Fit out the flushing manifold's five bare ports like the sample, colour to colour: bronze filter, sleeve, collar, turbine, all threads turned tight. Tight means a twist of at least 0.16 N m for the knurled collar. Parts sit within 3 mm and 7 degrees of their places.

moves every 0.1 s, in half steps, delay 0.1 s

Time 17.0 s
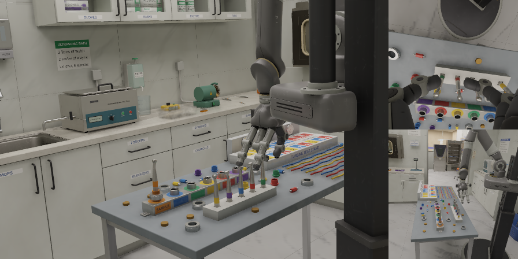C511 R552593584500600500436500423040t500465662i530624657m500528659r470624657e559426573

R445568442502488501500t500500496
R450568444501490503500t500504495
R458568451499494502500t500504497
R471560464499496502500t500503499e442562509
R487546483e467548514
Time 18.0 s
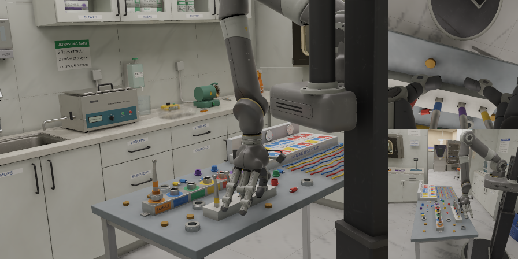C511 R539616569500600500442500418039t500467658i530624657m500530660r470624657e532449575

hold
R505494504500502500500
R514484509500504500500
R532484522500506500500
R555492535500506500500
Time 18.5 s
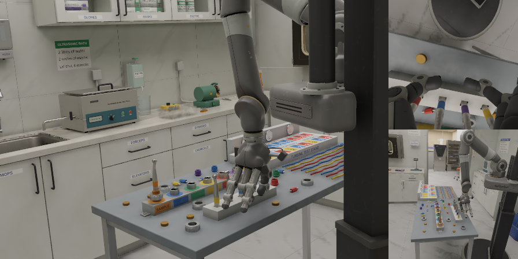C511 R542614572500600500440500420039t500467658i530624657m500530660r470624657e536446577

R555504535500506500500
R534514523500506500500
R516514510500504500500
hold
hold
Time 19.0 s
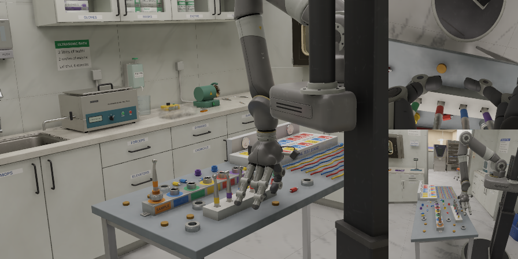C511 R551616577500600500437500422039t500467658i530624657m500530660r470624657e543448585

R502500501
R510496508500504500500
R519492513500508500500
R524498515500510500500
R523506513500508500500
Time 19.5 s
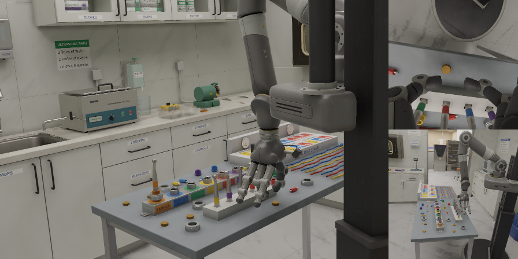C511 R554615580500600500433500426039t500467658i530624657m500530660r470624657e547448587

R512506509500504500500
hold
hold
R501500498
R502504501t500505500m500496501
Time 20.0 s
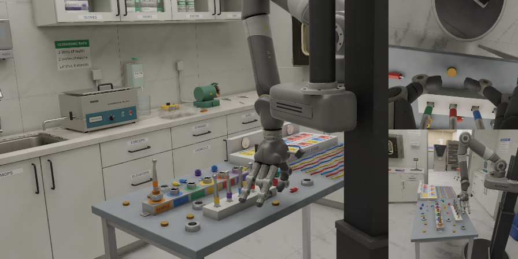C511 R556616581500600500432500427039t500467658i530624657m500530660r470624657e548449589

R502516501
R501528498t500505500m500495500
R501530498t500504500m500494500
R500524500m500494500
R500516500t500503500m500495500
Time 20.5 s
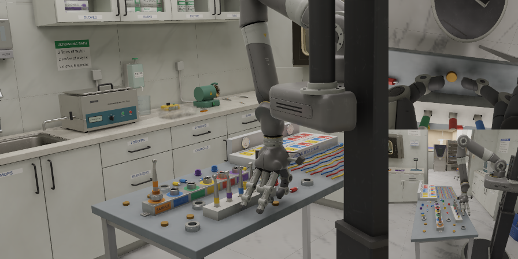C511 R556622581500600500432500427027t500473658i530624657m500523660r470624657e546455592

R501510498t500503500m500494500
R500506500t500504499m500494499
Rt500504499
Rt500504500m500495500
Rt500504500m500495500
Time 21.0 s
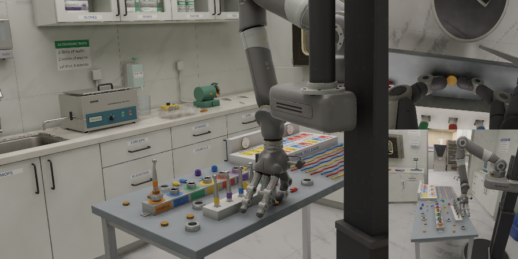C511 R556624581500600500432500427015t500477658i530624657m500516660r470624657e545457592

Rt500500499m500499499
Rt500501498i500498502m500496497r500498502
R500500500t500503497i500493506m500494496r500493506
R500496500t500504497m500493496
R500484500t500506498i500492506m500492497r500492506
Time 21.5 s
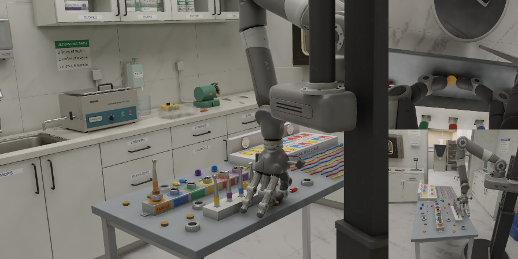C511 R556623581500600500432500427015t500477658i530619662m500515660r470619662e545457592

R500466500i500492506r500492506
R499440502i500492506r500492506
R499416504i500492505m500492496r500492505
R495402507i500492505r500492505
R488398515i500492505r500492505
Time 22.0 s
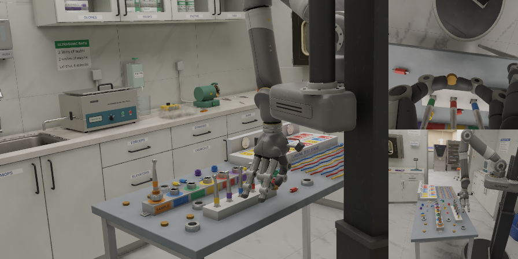C511 R555605582500600500432500427015t500477659i530607670m500515660r470607670e553437582

R478404530i500492505r500492505
R467416545498504499500
R453446566498514499500
R443476581500526500500e490502498
R436504588500536500500e466526517
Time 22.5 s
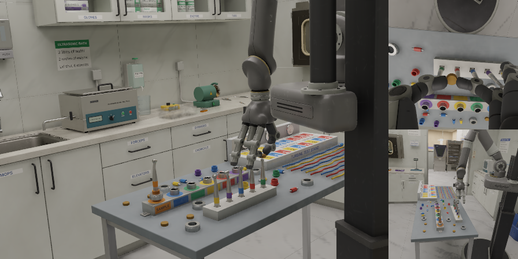C511 R545587596500600500424500435015t500477659i530600675m500515660r470600675e562423571

R437522586500544500500
R440534583500546500500
R442540583500546500500
R443544581502546501500
R444546578502546501500
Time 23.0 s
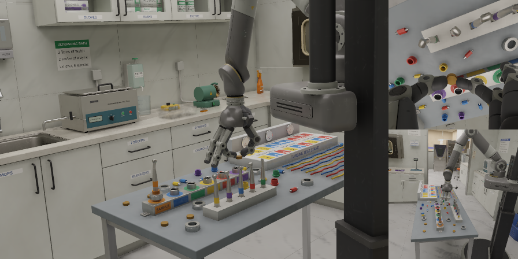C511 R528596619501600499404500473015t500477659i530600675m500515660r470600675e549439581

R448548573502546501500
R455548567502544501500
R468538546502532501500
R482526525502520501500
R494512511501510503500
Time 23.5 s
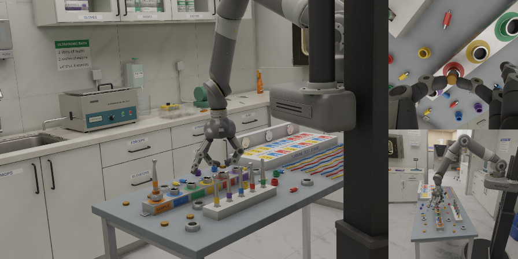C511 R518607634501600499400501508015t500477659i530600675m500515660r470600675e539455586

R499504502501504503500
hold
hold
R501500498
R503504499
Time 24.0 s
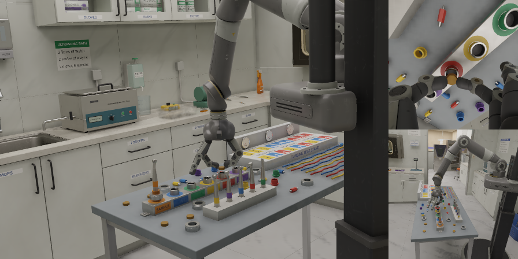C511 R517608634500600500400500509015t500477659i530600675m500515660r470600675e539455587

R503508499e492506497
R500512500
R498512499
R498512499
R500510500
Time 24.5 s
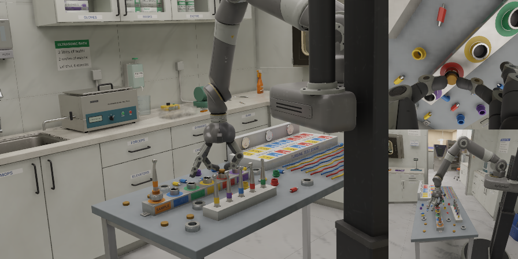C511 R517611634500600500400500509015t500477659i530600675m500515660r470600675e538457587

R500506500
R500502500
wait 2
Rt500503499m500496498
R500498500t500501500m500499500
Rt500498500m500502500
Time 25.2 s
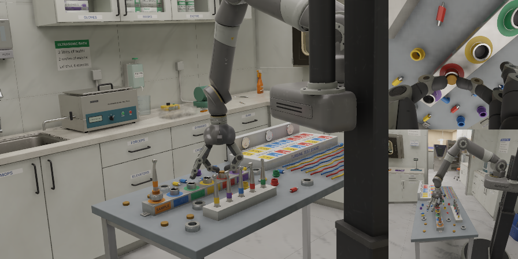C511 R517612634500600500400500509015t500477659i530600675m500515661r470600675e538458588

Rt500497500m500503500
R500498500t500495500m500505500
R500494500t500489500i500512492m500513500r500512492
R500486500t500492499i500518488r500518488
R494482498t500495499i500519487r500519487
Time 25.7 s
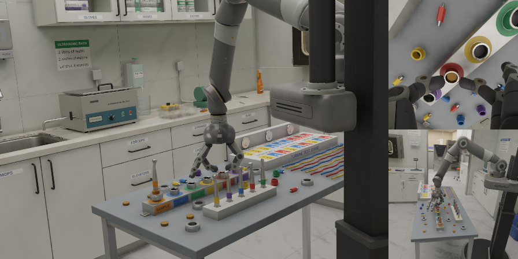C511 R517610634500600500400500509034t500469659i530608669m500526661r470608669e538457587

R474484490i500514489r500514489
R449492483i500509493r500509493
R423500478
R408506473i500503497r500503497
R402508471
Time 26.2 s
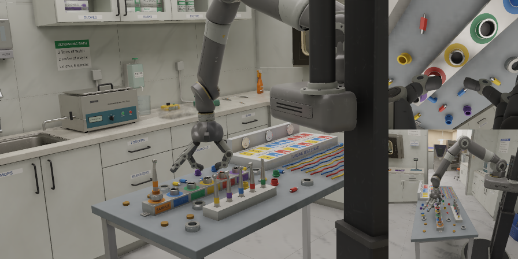C511 R501608630500600500400500509039t500468658i530624658m500529661r470624658e530458581

R400510470i500501499r500501499
R400512470i500505496r500505496
R399514472i500505496r500505496
R401514473e452546461
R402514471e454550462
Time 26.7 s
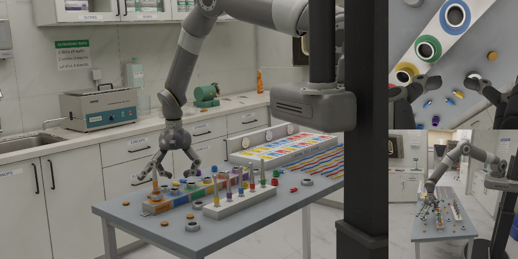C511 R473612622500600499400500510039t500468658i530625657m500529661r470625657e516470571

R406516470e462552469
R417518476e470554476
R442518485e481544487
R467516490
R487510495
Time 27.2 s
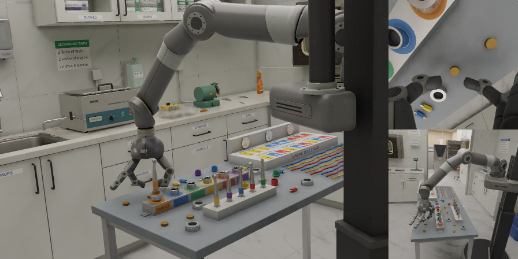C511 R454617616500600500400501509039t500468658i530624658m500529661r470624658e509483565

hold
hold
hold
R502512501t500506500i500501499m500494499r500501499
R502526501
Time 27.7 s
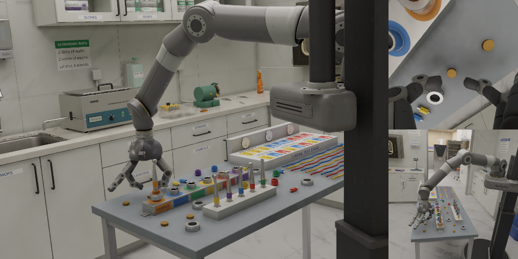C511 R454618616500600500400500509037t500468658i530623658m500529660r470623658e509484566

R500528500
R500518500t500503500m500495500
R501512498t500502500m500495500
R500508500t500503500m500495500
Rt500504500m500495500
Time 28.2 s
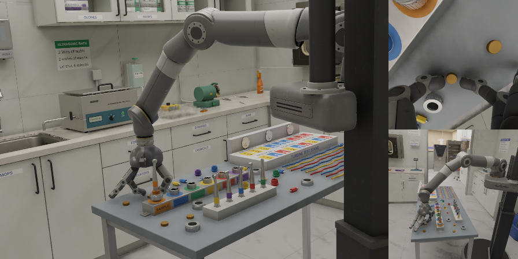C511 R454623616500600500400500509023t500474658i530623659m500520660r470623659e509488566

Rt500504500m500495500
R500500500t500504500m500495500
Rt500504500m500495500
Rt500501499m500499500
Ri500501499m500497498r500501499
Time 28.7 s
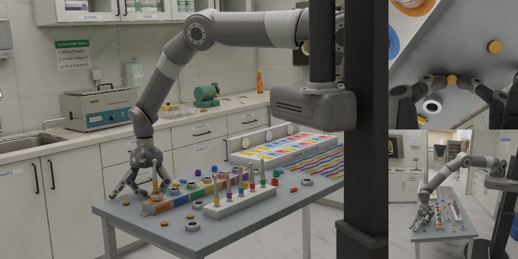C511 R454623616500600500400500509015t500478659i530623659m500516661r470623659e509489566

Rt500503497i500498501m500494496r500498501
R502496501t500504497i500494505m500492495r500494505
R502484501i500492507m500493496r500492507
R503474499t500506497i500493505m500492496r500493505
R515468501i500495504r500495504
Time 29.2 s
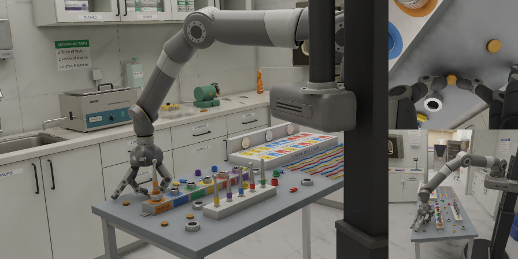C511 R454620616500600500400500509015t500477658i530613667m500515660r470613667e509486566

R533468503i500495503r500495503
R560468509i500494504r500494504
R584470509
R598472512i500495503r500495503
R600474513
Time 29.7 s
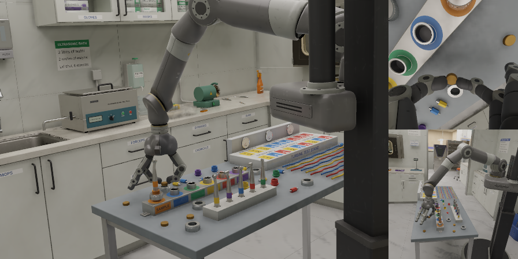C511 R472612618499600500400499509015t500477658i530606672m500515660r470606672e516468570

R602476513
R600478511i500498501r500498501
R598482512e539458516
R587486512e533468514
R563496508i500498501r500498501e528480517
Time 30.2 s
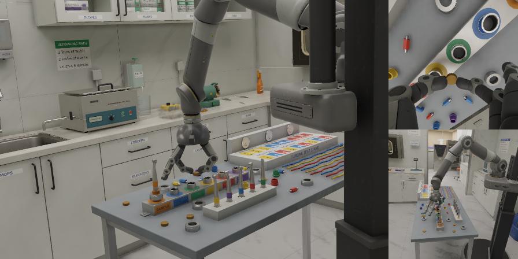C511 R499607621499600500400499509015t500477658i530602673m500515660r470602673e528455576

R535504504e516494514
R516506502
Ri500498501r500498501
R500500500501500498500
hold
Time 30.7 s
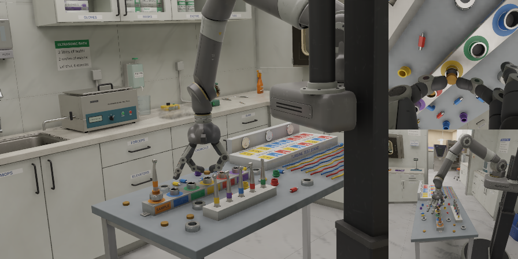C511 R504607622500600500400500509015t500477658i530600674m500515660r470600674e530454577

hold
R500502500499500497500
R500506500
R500510500
R500512500
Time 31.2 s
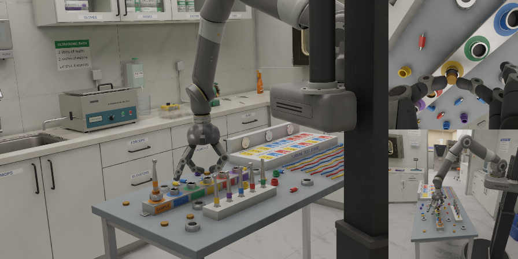C511 R504609622501600499400501509015t500477658i530600675m500515660r470600675e529455577

R500512500
R500512500
R500510500
R500508500
hold
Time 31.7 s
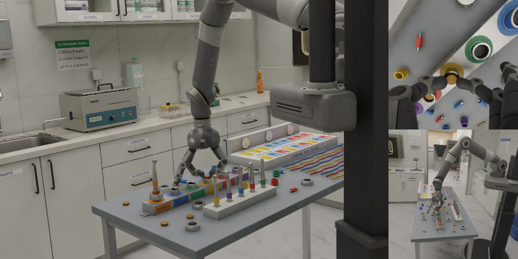C511 R504612622501600499400501509015t500477658i530600675m500515660r470600675e528458578

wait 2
Rt500503499m500496498
R500498500t500500501m500499500
Rt500498500m500502500
Rt500497500m500503500
R502496501t500495499i500503498m500507500r500503498
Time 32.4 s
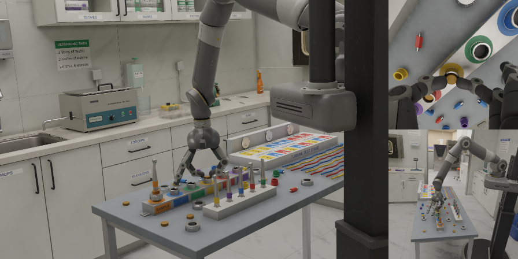C511 R504612622501600499400501509016t500476659i530600675m500516660r470600675e528458578

R500494500t500490500i500514491m500514500r500514491
R499488497t500493499i500516490m500512500r500516490
R493482495t500495500i500516489r500516489
R469484491500502500500i500513490r500513490
R442492483500504500500i500509492r500509492
